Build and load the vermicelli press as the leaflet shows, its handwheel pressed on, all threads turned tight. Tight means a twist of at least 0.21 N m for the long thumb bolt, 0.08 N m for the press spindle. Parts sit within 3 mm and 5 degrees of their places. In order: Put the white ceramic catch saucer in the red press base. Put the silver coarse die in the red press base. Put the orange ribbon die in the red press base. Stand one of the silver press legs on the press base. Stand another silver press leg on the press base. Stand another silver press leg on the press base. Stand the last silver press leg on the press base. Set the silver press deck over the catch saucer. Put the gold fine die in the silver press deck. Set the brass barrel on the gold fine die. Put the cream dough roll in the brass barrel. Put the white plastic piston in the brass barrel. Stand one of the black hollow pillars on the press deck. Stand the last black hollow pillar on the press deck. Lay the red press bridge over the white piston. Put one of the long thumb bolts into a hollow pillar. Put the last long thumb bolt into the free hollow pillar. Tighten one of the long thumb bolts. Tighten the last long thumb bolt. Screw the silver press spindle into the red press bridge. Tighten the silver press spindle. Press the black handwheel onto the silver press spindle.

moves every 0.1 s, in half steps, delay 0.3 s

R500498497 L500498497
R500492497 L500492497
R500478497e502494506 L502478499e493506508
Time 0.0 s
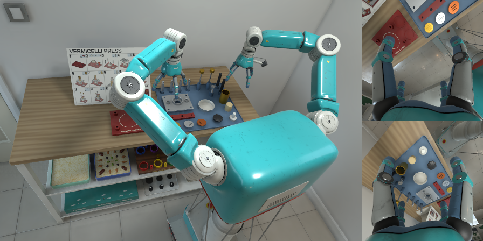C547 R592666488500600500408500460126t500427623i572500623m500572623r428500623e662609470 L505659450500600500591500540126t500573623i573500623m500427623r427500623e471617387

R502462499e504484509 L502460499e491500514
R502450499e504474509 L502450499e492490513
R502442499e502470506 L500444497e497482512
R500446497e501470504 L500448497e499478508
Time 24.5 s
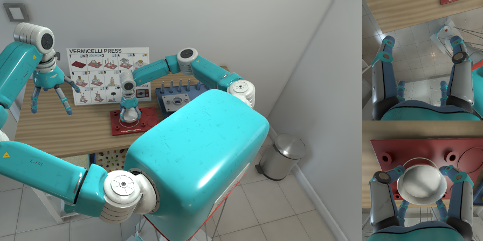C547 R458723464501600500586500449088t500448623i550500623m500550623r449500623e525644475 L413637392500600499567500574126t500573623i573500623m500427623r427500623e404608326

R502496499i486501499r515501499
Ri486501499r515501499
Ri486501499r515501499
Ri486501499r515501499
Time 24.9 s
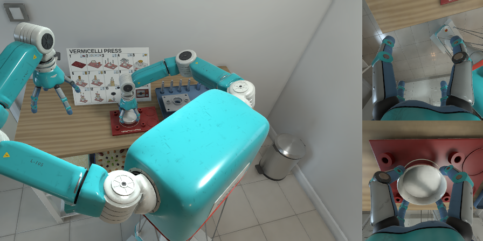C547 R458725464500600501586500449088t500448623i550500623m500550623r449500623e525646475 L413637392500600499567500574126t500573623i573500623m500427623r427500623e404608326

Ri486501499r515501499
Ri486502499r515502499
Ri486502499r515502499
Ri486502499r515502499
R500502497i486502499r515502499
R502512496498500501500i486502499r515502499
R502516496i486502499r515502499
R502512499i486502499r515502499
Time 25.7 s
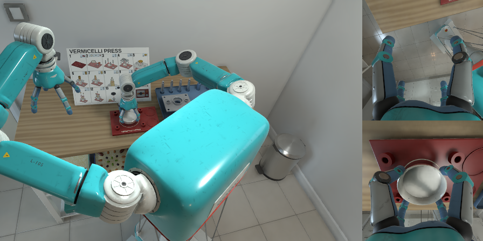C547 R458725464500600501586500449088t500448623i550500623m500550623r449500623e525646475 L413637392500600499567500574126t500573623i573500623m500427623r427500623e404608326

R502504499i486502499r515502499
R502500499i486502499r515502499
Ri486502499r515502499
Ri486502499r515502499
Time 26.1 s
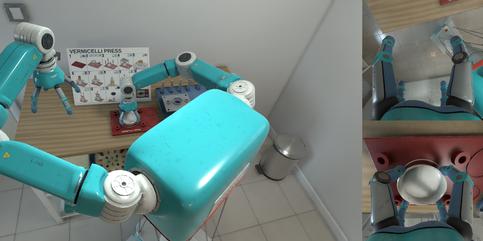C547 R458728464500600500586500449088t500448623i550500623m500550623r449500623e525648474 L413637392500600499567501574126t500573623i573500623m500427623r427500623e404608326

Ri486502499r515502499
Rt500504500i492501500m500492500r508501500
R502500499t500501500i499500500m500499500r501500500
Rt500499500i501500500m500501500r499500500
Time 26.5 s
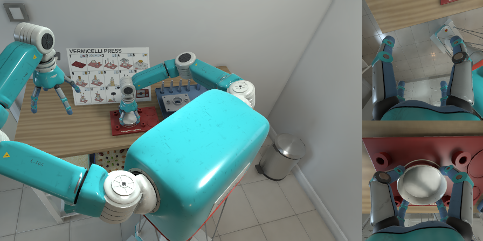C547 R458729464500600500586500449088t500448623i550500623m500550623r449500623e525648474 L413637392500600499567500574126t500573623i573500623m500427623r427500623e404608326

Rt500497500i503500500m500503500r498500500
Rt500496500i504500500m500504500r497500500
Rt500493500i508500500m500508500r493500500
R500488500t500493500i509500500m500509500r492500500
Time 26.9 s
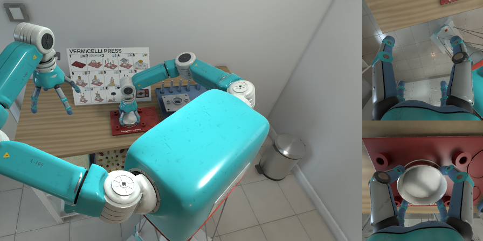C547 R458729464500600500586500449091t500447623i551500623m500551623r448500623e525648474 L413637392500600499567500574126t500573623i573500623m500427623r427500623e404608326

R500466500
R517450500
R552448499e544456537
R583458499t500514500i492500500m500492500r508500500e566454546
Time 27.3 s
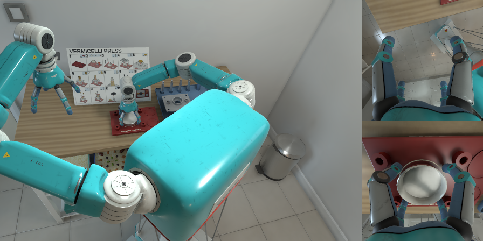C547 R458729464500600500586500449104t500440623i558500623m500558623r442500623e525648474 L413637392500600499567500574126t500573623i573500623m500427623r427500623e404608326

R599468500t500515500i488500500m500488500r512500500
R606480499i488500500m500488500r512500500
R607488501i488500500m500488500r512500500
R606492502i488500500m500488500r512500500
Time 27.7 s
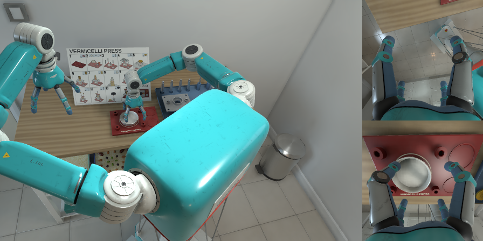C547 R467719464499600500586501449106t500441623i560500623m500560623r440500623e533639481 L413637392500600499567500574126t500573623i573500623m500427623r427500623e404608326

R607494501t500502500i495500500m500495500r505500500
R606496499t500505500i495500500m500495500r505500500
R606498499t500507500i497500500
R604500500502498499500t500501500i492500499m500492499r508500499
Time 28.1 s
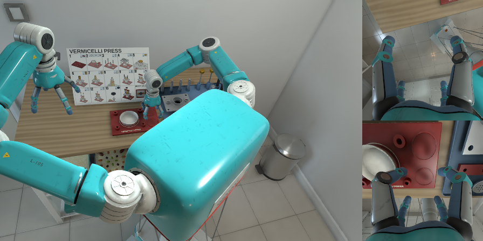C547 R490716464499600500586501449079t500453623i545500623m500545623r455500623e552634488 L413637392500600499567500574126t500573623i573500623m500427623r427500623e404608326

R604504500t500502500i498500500m500498500r502500500e588484498
R602508500t500503500i497500500m500496500r503500500e586486492
R602512500t500503500i502500500m500502500r498500500e587488486
R589518499r498500500e574492486
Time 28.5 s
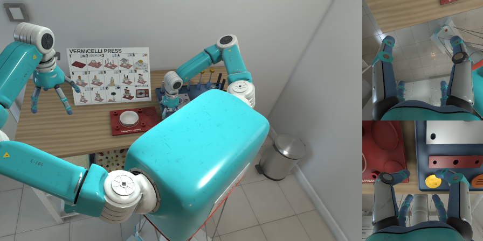C547 R512717465499600501586501450068t500458623i540500623m500540623r460500623e572631491 L413637392500600499567500574126t500573623i573500623m500427623r427500623e404608326

R564524500i502500500
R537526500
R517520500
R506510501
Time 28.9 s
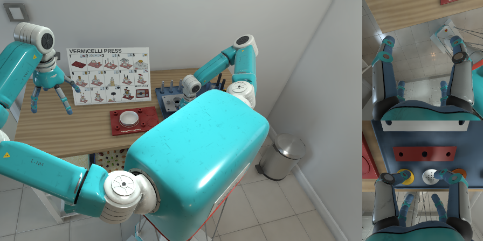C547 R533720465500600501587501450065t500460623i539500623m500538623r461500623e590628488 L414636392500600499567500574126t500573623i573500623m500427623r427500623e404608326

hold
R499498498
R499498498
hold
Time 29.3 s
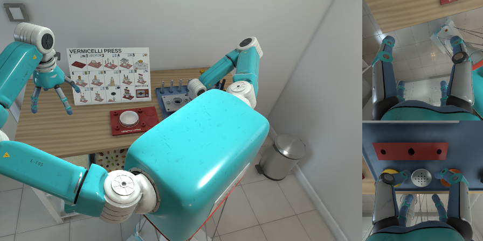C547 R538724465500600501587501450066t500460623i539500623m500539623r460500623e593629487 L413637392500600499567501574126t500573623i573500623m500427623r427500623e404608326

hold
R499510498
R499524498503500500500
R499532498
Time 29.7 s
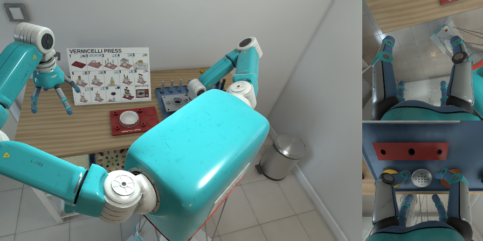C547 R538725465500600501587501450066t500460623i539500623m500539623r460500623e593630488 L413637392500600499567500574126t500573623i573500623m500427623r427500623e404608326

R499530498t500504500i496500500m500496500r504500500
R500526497t500505500i495500500m500495500r505500500
R502518499501500502500t500505500
R500508497t500505500i495500500m500495500r505500500
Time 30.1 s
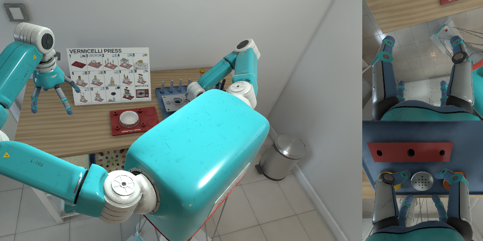C547 R537729465500600502587501450066t500460623i539500623m500540623r460500623e591633488 L413637392500600499567500574126t500573623i573500623m500427623r427500623e404608326

Rt500505500i495500500m500495500r505500500
R500498500t500505500i495500500m500495500r505500500
Rt500505500i495500500m500495500r505500500
Rt500499500i501500500m500500501r505500500
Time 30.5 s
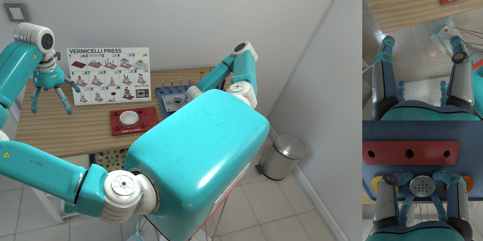C547 R537734465499600503587502450056t500466623i535500623m500535623r465500623e590636489 L413637392500600499567500574126t500573623i573500623m500427623r427500623e404608326

Rt500502499i497500499m500497499r502500499
R500494500t500506498i491500498m500491498r507500498
R497482500t500510497i485500496m500486496r511500497
R489466498t500511497i485500495m500486495r512500496
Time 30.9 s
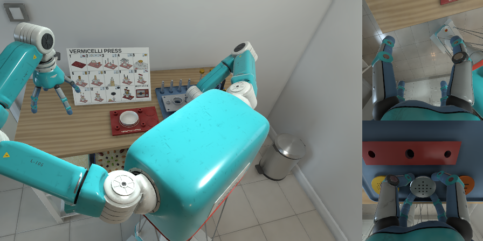C547 R537734465499600503587502450050t500469624i532500623m500532624r469500623e590636489 L413637392500600499567500574126t500573623i573500623m500427623r427500623e404608326

R458462496r512500496
R426464494499500498500e437496512
R406472494e415498513
R399478494t500509497
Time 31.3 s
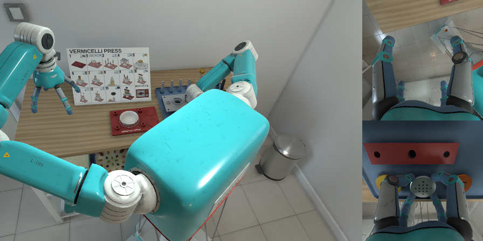C547 R536730465499600503587502450047t500470623i531500623m500531623r471500623e590635489 L413637392500600499567501574126t500573623i573500623m500427623r427500623e404608326

R396482494498500501500
R398486493
R398492493
R404498494500500500500
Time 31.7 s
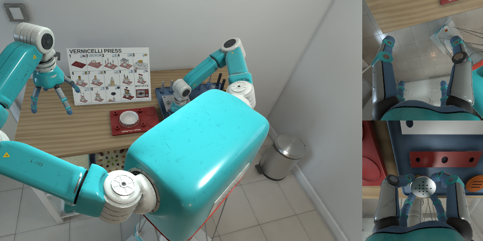C547 R518725464500600502587501450047t500470623i531500623m500531623r471500623e574634491 L413637392500600499567501574126t500573623i573500623m500427623r427500623e404608326

R422508495
R448514496
R475514496
R493510498
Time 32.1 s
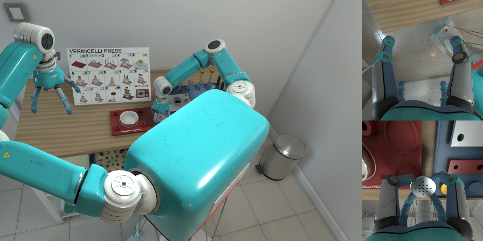C547 R496723462500600501587500450047t500470623i531500623m500531623r471500623e555638489 L413637392500600499567501574126t500573623i573500623m500427623r427500623e404608326

R502506499
hold
Rm501486496
Rm501486496
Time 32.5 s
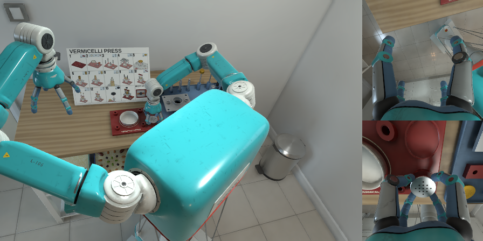C547 R488727462500600501587500450047t500470623i531500623m500531623r471500623e549641487 L413637392500600499567500574126t500573623i573500623m500427623r427500623e404608326

Rm501486496
Rm501486496
Rm502486496
Rm502486496
Rm502486496
Rm502486496
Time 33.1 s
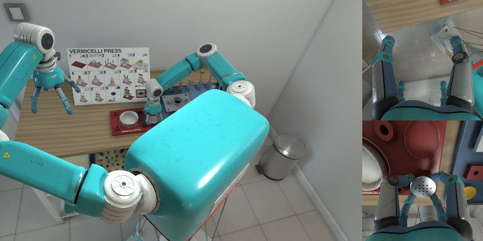C547 R489727462500600501587501450047t500470623i531500623m500531623r471500623e549642487 L413637392500600499567500574126t500573623i573500623m500427623r427500623e404608326

Rm502486496
R500504500503500500500m502486495
R499512498506500501500m502486495e486504495
R500512497m502486496e490500497
R500504497m502486496e493502498
R500500497m502487496
Rm502486496
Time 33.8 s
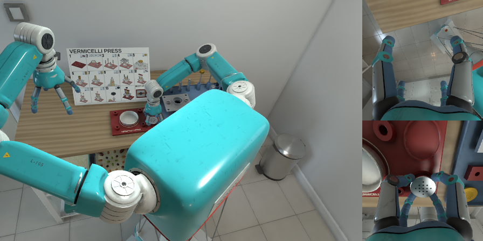C547 R488729462500600503587502450047t500470623i531500623m500531623r471500623e548642487 L413637392500600499567501574126t500573623i573500623m500427623r427500623e404608326

Rm502486496
Rm502486496
R502498499t500507498i489500497m502490497r509500498
Rt500502499i496500499m501496499r503500499
R502500499t500499500i501500500m500501500r499500500
Rt500498500i502500500m500502500r498500500
R502496499t500497500i503500500m500503500r497500500
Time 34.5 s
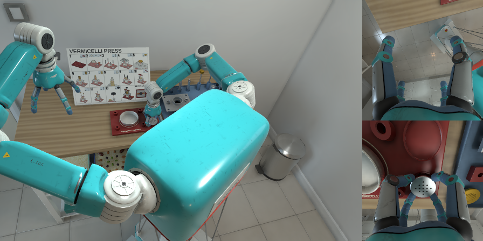C547 R488730462499600503587502450047t500470623i531500623m500531623r471500623e547642487 L413637392500600499567500574126t500573623i573500623m500427623r427500623e404608326

R500476500t500496500i504500500m500504500r496500500
R506456501t500493500i506500500m500506500r492500500
R537450503i504500500
R572456507
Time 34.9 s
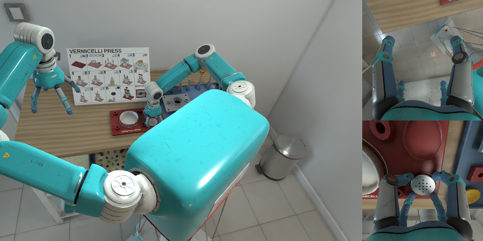C547 R488730462500600503587502450053t500467623i534500623m500533623r468500623e547643487 L413637392500600499567500574126t500573623i573500623m500427623r427500623e404608326

R594468510t500498500i502500500m500502500
R600480511
R601488510i501500500m500501500
R601490510
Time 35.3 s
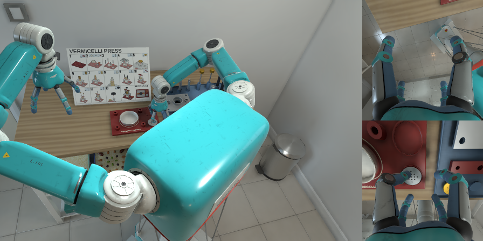C547 R498721463499600504587503450064t500461623i539500623m500538623r461500623e555636489 L413637392500600499567500574126t500573623i573500623m500427623r427500623e404608326

R601492510e594470493
R603496512
R601500510497500500500
R601504510
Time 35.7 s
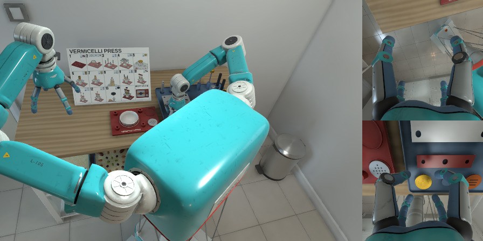C547 R520719466499600504587503450065t500461623i539500623m500539623r461500623e576631491 L413637392500600499567500574126t500573623i573500623m500427623r427500623e404608326

R600508511
R591512510
R572520507
R548524505
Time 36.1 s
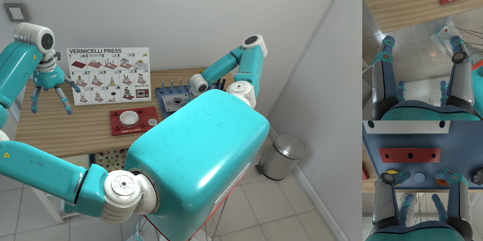C547 R542719468499600502587502450065t500460623i539500623m500539623r461500623e597626486 L414637392500600499567500574126t500573623i573500623m500427623r427500623e404608326

R524520502
R506512501
R502506499
hold
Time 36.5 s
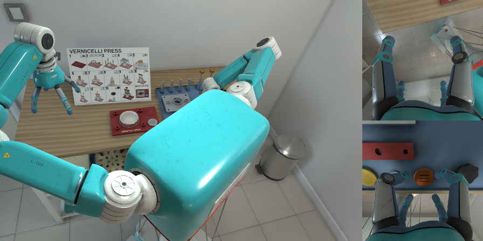C547 R555724470499600502587502450065t500460623i539500623m500539623r461500623e609623480 L414637392500600499567500574126t500573623i573500623m500427623r427500623e404608326

hold
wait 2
R501516502
R501534502t500504500i496500500m500496500r504500500
R501538502497500500500t500505500i495500500m500495500
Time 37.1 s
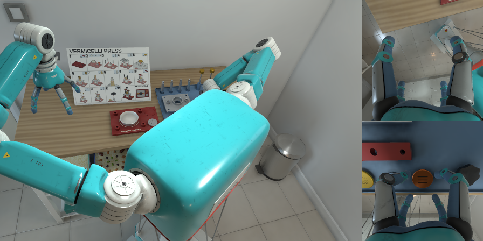C547 R556726470500600502587502450065t500460623i539500623m500539623r461500623e609624480 L414637392500600499567500574126t500573623i573500623m500427623r427500623e404608326

R501528502t500505500i495500500m500495500r505500500
R502514499t500505500i495500500m500495500r504500500
Rt500505500i495500500m500495500r504500500
Rt500505500i495500500m500495500r504500500
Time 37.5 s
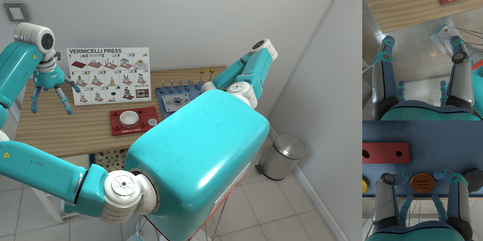C547 R556731470500600502587501450060t500463623i537500623m500537623r463500623e607628482 L413637392500600499567501574126t500573623i573500623m500427623r427500623e404608326

Rt500505500i495500500m500495500r504500500
Rt500500499i495500500m500500499r501500500
Rt500503499i496500499m500495499r504500499
R500496500t500507498i491500497m500490497r509500498
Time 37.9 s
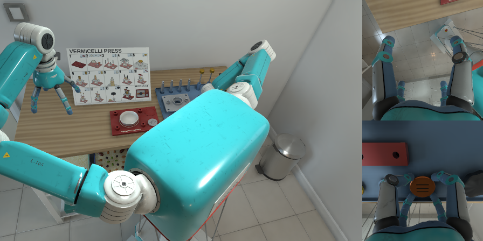C547 R556733470500600501587501450049t500469624i531500623m500532624r468500623e606629482 L413637392500600499567500574126t500573623i573500623m500427623r427500623e404608326

R496480501t500511497i487500495m500485496r514500496
R487464502r514500496
R456458505e477484509
R424460511
R403468516
R399478514
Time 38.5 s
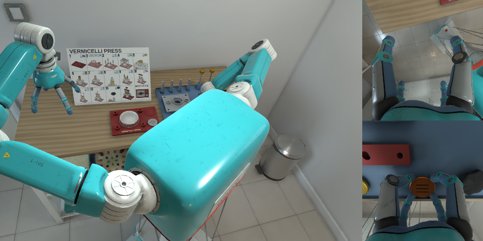C547 R554730470500600501587501450047t500470623i529500623m500531623r468500623e607627482 L413637392500600499567501574126t500573623i573500623m500427623r427500623e404608326

R396482514
R396484514e410514519
R395486515e406508514
R393490516
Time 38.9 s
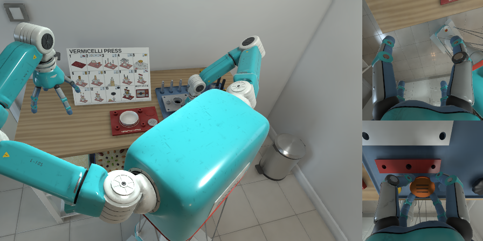C547 R535724473500600501587501450047t500470623i529500623m500531623r468500623e593628487 L413637392500600499567501574126t500573623i573500623m500427623r427500623e404608326

R396494517
R397498516
R396500514m499486495
R401506513m499486495
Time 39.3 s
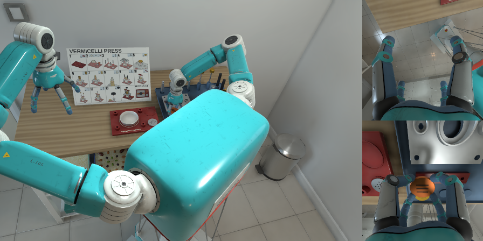C547 R512721477500600501587501450047t500470623i529500623m500531623r468500623e574631491 L413636392500600499567500574126t500573623i573500623m500427623r427500623e404608326

R422516512m499486495
R449522508m499486496
R475520503m498486496
R493512500m498486496
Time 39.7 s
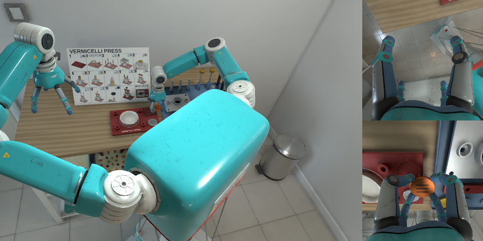C547 R490722480500600501587500450047t500470623i529500623m500530623r468500623e555636489 L413637392500600499567501574126t500573623i573500623m500427623r427500623e404608326

R502506499m498486496
Ri489500497m498486496
Rm498486496
Rm498486496
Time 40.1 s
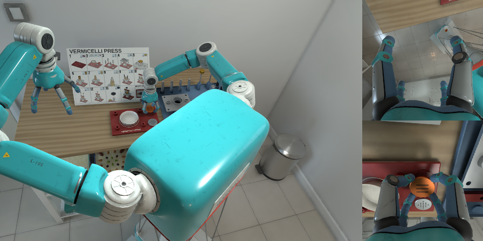C547 R483727481500600501587500450047t500470623i529500623m500531623r468500623e548640487 L413637392500600499567500574126t500573623i573500623m500427623r427500623e404608326

Rm498486495r514500495
Rm498486495
Rm498486495
Rm498486496
Rm498486496
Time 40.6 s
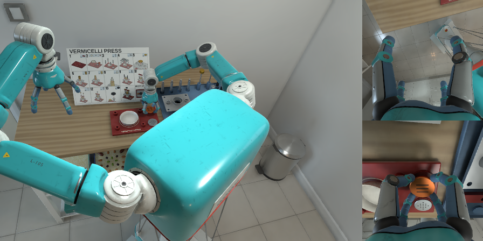C547 R483727481500600501587501450047t500470623i529500623m500531623r469500623e548641487 L413637392500600499567500574126t500573623i573500623m500427623r427500623e404608326

Rm498486496
Rm498486496
R503504500m498486496
R503512500500500503500m498486496
R503512500m498486496
R503506500m498486496
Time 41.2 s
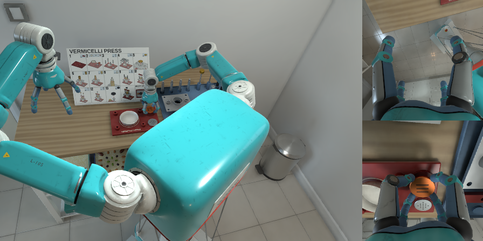C547 R483727481500600501587501450047t500470623i529500623m500531623r469500623e548641487 L413637392500600499567500574126t500573623i573500623m500427623r427500623e404608326

Rm498486496
Rm497486496r514501496
Rm497486496r514501496
Ri489501496m497486495
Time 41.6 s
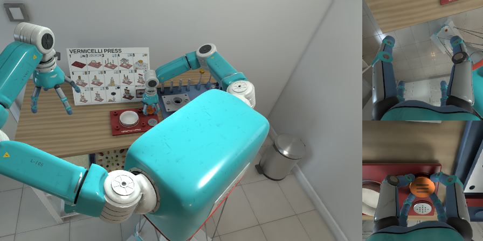C547 R483730482498600501587502450047t500470623i529500623m500531623r469500623e548642487 L413637392500600499567501574126t500573623i573500623m500427623r427500623e404608326

Rt500507498i491501497m498489497r511500497
R500498497t500502499i497500499m499496499r504500499
R502500499t500499500i501500500m500501500r499500500
Rt500498500i502500500m500502500r498500500
R502494499t500497500i503500500m500504500r497500500
R500476500500502500500t500496500i504500500m500504500r496500500
R502454506500506500500t500493500i507500500m500506500r494500500
R509448523500518500500i506500500r496500500
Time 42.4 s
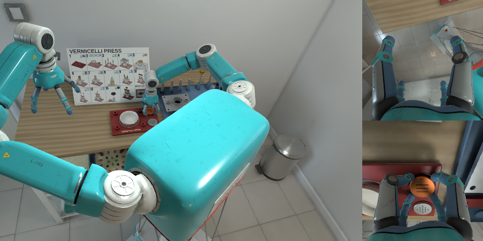C547 R483730482499600501587502450050t500468623i531500623m500532623r467500623e548643487 L413637392500600499567500574126t500573623i573500623m500427623r427500623e404608326

R516450543500530500500t500505500i495500500m500495500r504500500
R520458557500536500500t500512500i488500500m500488500r512500500
R522462563500538500500t500512500e522478506
R520466562500538500500t500510500i490500500m500489500r512500500e518478504
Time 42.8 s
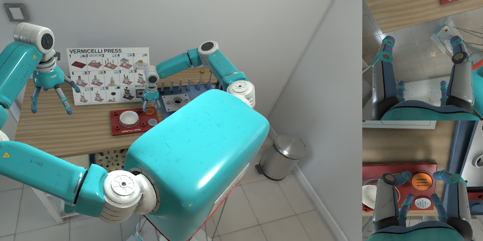C547 R484723484499600501583501445062t500462623i537500623m500537623r462500623e550638488 L413637392500600499567500574126t500573623i573500623m500427623r427500623e404608326

R522466563500538500500t500505500i495500500m500495500r505500500
R524470564500536500500t500504500i496500500m500496500r505500500
R524472564500536500500t500503499i496500499m500496499r504500499
R523472565500538500500t500507498i491500497m500491497r509500497
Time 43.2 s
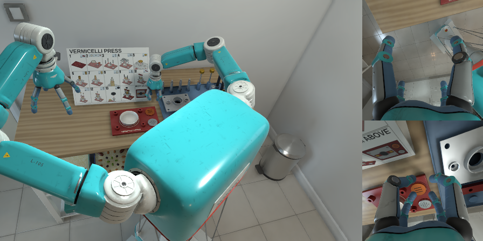C547 R488715497499600501565501424038t500475623i526500623m500526623r473500623e556634489 L413637392500600499567500574126t500573623i573500623m500427623r427500623e404608326

R521472566502538499500t500500501i499500500m500499500r501500500
R522476568502536499500t500498501i502500501
R524480567501536502500
R522490558500534500500
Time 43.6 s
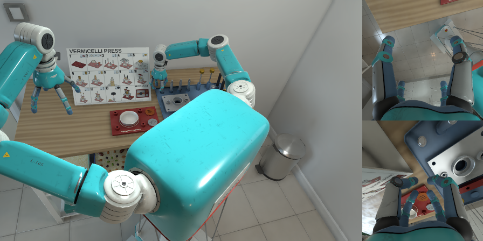C547 R493710511499600501542501409027t500480622i520500622m500520622r479500622e559632490 L413637392500600499567501574126t500573623i573500623m500427623r427500623e404608326

R518500549502528499500
R510508527502516499500
R504510509
hold
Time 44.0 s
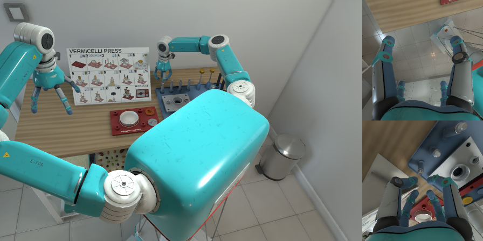C547 R498706525499600501516501401030t500478623i521500623m500521623r479500623e559632490 L413637392500600499567501574126t500573623i573500623m500427623r427500623e404608326

R500500497
hold
hold
hold
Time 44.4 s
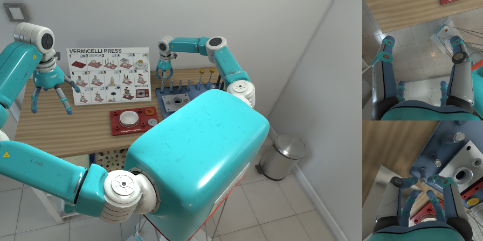C547 R499708529500600501509501400030t500478623i522500623m500521623r479500623e557634490 L413637392500600499567500574126t500573623i573500623m500427623r427500623e404608326

R500512497
R498528494498500501500
R499538496
R500538497t500505500i496500500m500496500r503500500
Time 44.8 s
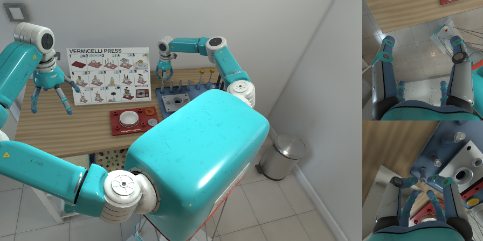C547 R499709529500600502509502400030t500478623i522500623m500521623r479500623e557634490 L413637392500600499567500574126t500573623i573500623m500427623r427500623e404608326

R502530499t500506500i495500500r504500500
R502522499t500506500i495500500m500495500r504500500
R502508499t500506500i495500500m500495500r504500500
R502500499t500506500i495500500m500495500r504500500
